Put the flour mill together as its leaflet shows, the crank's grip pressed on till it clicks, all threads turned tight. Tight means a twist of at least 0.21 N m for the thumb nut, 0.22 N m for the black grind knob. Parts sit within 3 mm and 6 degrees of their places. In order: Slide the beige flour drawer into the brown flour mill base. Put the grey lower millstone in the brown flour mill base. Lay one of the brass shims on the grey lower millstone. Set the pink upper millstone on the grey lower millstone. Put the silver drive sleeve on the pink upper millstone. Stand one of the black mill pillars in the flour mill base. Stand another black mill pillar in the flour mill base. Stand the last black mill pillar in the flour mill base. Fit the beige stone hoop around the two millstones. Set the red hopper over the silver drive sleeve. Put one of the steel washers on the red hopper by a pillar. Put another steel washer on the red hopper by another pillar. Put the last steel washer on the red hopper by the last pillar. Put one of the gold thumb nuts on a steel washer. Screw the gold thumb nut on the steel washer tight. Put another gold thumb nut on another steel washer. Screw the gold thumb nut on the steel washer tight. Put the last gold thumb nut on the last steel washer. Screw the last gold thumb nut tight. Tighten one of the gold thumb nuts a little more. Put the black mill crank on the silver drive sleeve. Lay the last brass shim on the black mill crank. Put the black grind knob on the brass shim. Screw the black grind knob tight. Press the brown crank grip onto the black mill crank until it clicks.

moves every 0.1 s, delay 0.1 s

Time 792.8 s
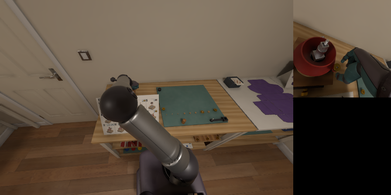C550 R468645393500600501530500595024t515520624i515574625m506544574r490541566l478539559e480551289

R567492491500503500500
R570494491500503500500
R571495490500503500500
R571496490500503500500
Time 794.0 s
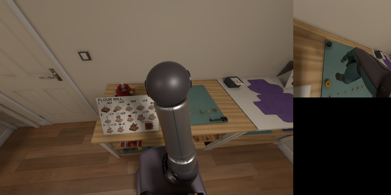C549 R538646385500600500539500592024t515520624i515574625m506544574r490541566l478539559e514538292

R570515490
R570516490500503500500
R570517490
R570516490501503500500
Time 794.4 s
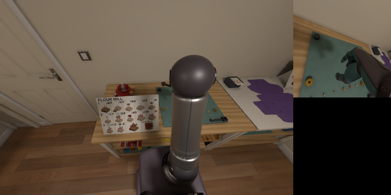C549 R560651382500600500542500591024t515520624i515574625m506544574r490541566l478539559e528537297

R570516490501503500500
R570516490501503500500
R570517490500503500500
R570517489500503500500
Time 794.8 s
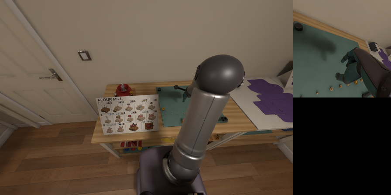C549 R582657380500600500544500590024t515520624i515574625m506544574r490541566l478539559e546538300

R570517489500504500500
R570516489
R569517490501503500500
R569517490501503500500
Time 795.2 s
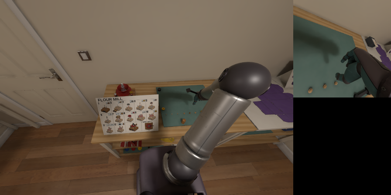C549 R605663377500600500547500588024t515520624i515574625m506544574r490541566l478539559e566543300

R569517490500503500500
R569516490500503500500
R568516490500503499500
R567516489501503499500
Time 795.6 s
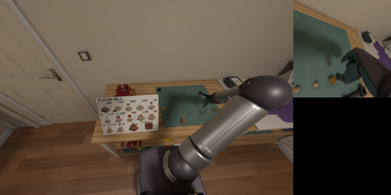C549 R630669374500600500550500587024t515520624i515574625m506544574r490541566l478539559e587553296

R565516490501503499500
R559514490501503500500
R547511492
R532507494
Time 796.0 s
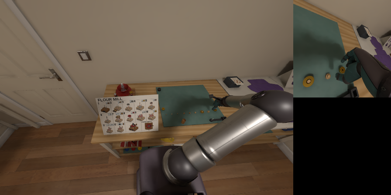C549 R648674372500600500552500585024t515520624i515574625m506544574r490541566l478539559e597561293

R517504496
hold
hold
R500499499
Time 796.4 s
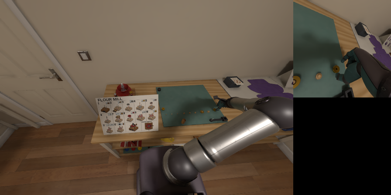C549 R654675371500600501553499585024t515520624i515574625m506544574r490541566l478539559e603566291

hold
R499500499
R498506499499501500500
R497514499
R497519499
R498520499
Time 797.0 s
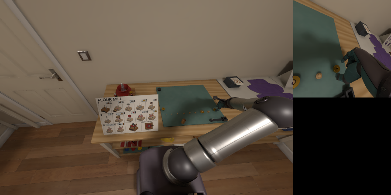C549 R654677371500600500553500585024t515520624i515574625m506544574r490541566l478539559e603567292

R499513499
R499507499
hold
Rt500504500i500497500
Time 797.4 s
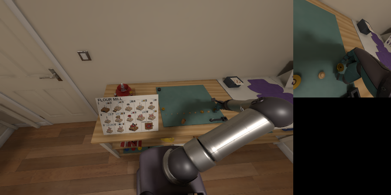C549 R654682371500600500554500584024t515520624i515574625m506544574r490541566l478539559e604570294

Rt500506500i500495500
hold
Rt500505500i500495500
Rt500504500i500495500
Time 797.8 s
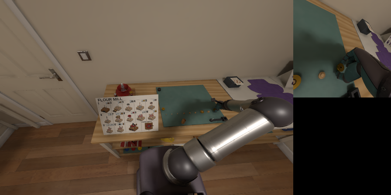C549 R654683371500600500554500584017t515525624i515570625m506544574r490541566l478539559e604570294

Rt500504500i500495500
Rt500504500i500495500
Rt500503499i500497499
Rt500507498i501493498m500500498r500500498l500500499
Rt501511497i502489497m500500497r500500497l501500497
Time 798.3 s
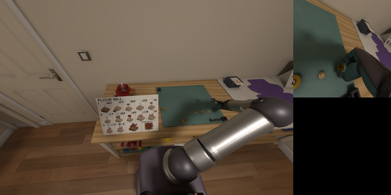C549 R654683371500600500554500584012t515528625i515566626m506544574r490541566l478539559e604570294

Rm500500497
R499496499t501512497i501489497m500500497r500500497
R499492499m500500497r500500497l501500498
R499489499m500500497l501500498
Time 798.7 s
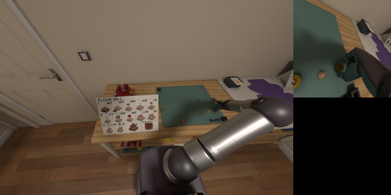C549 R654682371500600500554500584011t515529624i516565625m506544570r490541562l479539557e604570294

R499488499m500500497r500500497l500500498
R499490499m500500497l500500498
hold
Rm500500497r500501497l500501498
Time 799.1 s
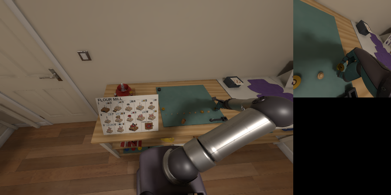C549 R654679371500600500554500584011t515529624i515565625m506544566r490540559l479539554e603568293

hold
hold
Rm500501498r500501499l500501499
hold
R498499499
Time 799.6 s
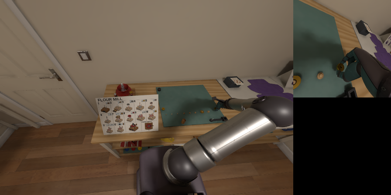C549 R654679371500600500554500584011t515529624i515565625m506545563r490542557l478541552e603568293

R497499499r499501499l500501499
hold
hold
hold
